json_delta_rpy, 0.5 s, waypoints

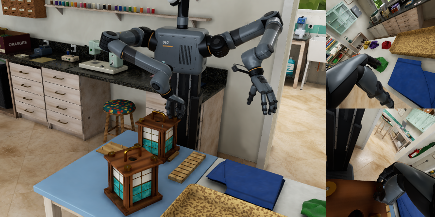R 383 77 202, 3 -1 -100, -72 70 -3, 30, tips 17 23 123, 26 70 125, 6 70 125, -13 41 66. L 452 474 340, -1 0 -100, -71 -70 1, 96, tips 17 13 122, 29 -106 123, 6 -107 125, -18 -107 121. Base. Camera 1788 486 824, -88 -30 -37, -33 94 3

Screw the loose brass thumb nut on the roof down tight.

{"right": {"position": {"x": -0.5, "y": 0.7, "z": -0.7}, "rotation": {"roll": -0.2, "pitch": 0.8, "yaw": 62.5}, "thumb": {"thumb_x": 0.1, "thumb_y": 0.1, "thumb_z": 0.0}, "index": {"index_x": -0.4, "index_y": -0.7, "index_z": 0.0}, "middle": {"middle_x": 0.0, "middle_y": -0.3, "middle_z": -0.2}, "ring": {"ring_x": -0.1, "ring_y": 0.0, "ring_z": 0.6}}, "left": {"position": {"x": 0.2, "y": 1.0, "z": -0.9}, "rotation": {"roll": -0.1, "pitch": 0.0, "yaw": 0.0}, "thumb": {"thumb_x": 0.0, "thumb_y": -0.1, "thumb_z": 0.0}}}
